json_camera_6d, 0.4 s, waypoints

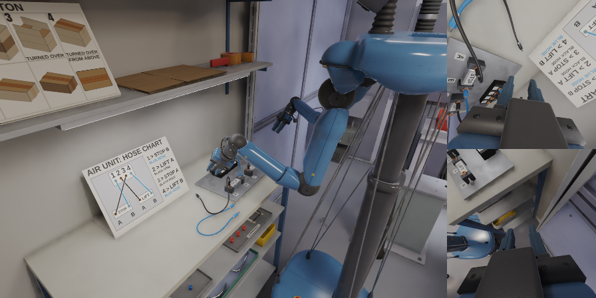R 349 -126 1776, -57 82 8, -48 -40 78, 32. L -48 95 1224, -46 53 71, -86 -46 -22, 32. Base. Camera 810, 0 -89 -45
{"right": {"position": [0.349, -0.126, 1.776], "rotation": [-0.672, -0.407, -0.619, -0.476, -0.402, 0.782], "gripper": 0.032}, "left": {"position": [-0.048, 0.095, 1.224], "rotation": [-0.209, 0.710, -0.672, -0.862, -0.459, -0.217], "gripper": 0.032}, "base": [0.000, 0.000, 0.000]}

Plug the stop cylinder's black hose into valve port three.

{"right": {"position": [0.349, -0.126, 1.776], "rotation": [-0.672, -0.407, -0.619, -0.477, -0.402, 0.782], "gripper": 0.032}, "left": {"position": [-0.087, 0.130, 1.234], "rotation": [0.219, 0.881, -0.419, -0.898, 0.014, -0.440], "gripper": 0.032}, "base": [0.000, 0.000, 0.000]}
